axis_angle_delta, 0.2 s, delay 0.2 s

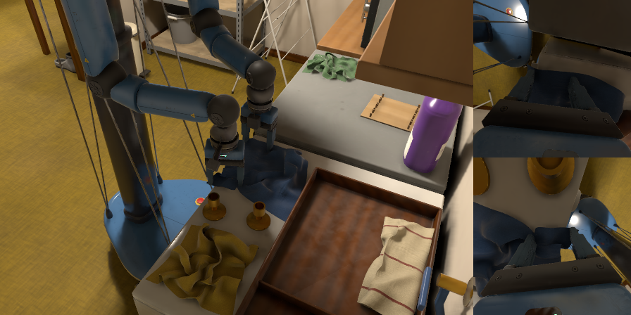R 406 -191 864, 0 0 -100, -93 -38 0, 68. L 415 -6 864, 0 0 -100, 100 0 0, 68. Base. Camera 770 -835 1610, -34 66 -67, 89 46 0

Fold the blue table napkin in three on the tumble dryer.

right position: -0.3 -0.1 1.5; rotation: 0.03 -0.67 -0.74 4.8
left position: -0.3 0.0 1.6; rotation: 0.01 -1.00 0.00 3.1
base: 0.0 0.0 0.0
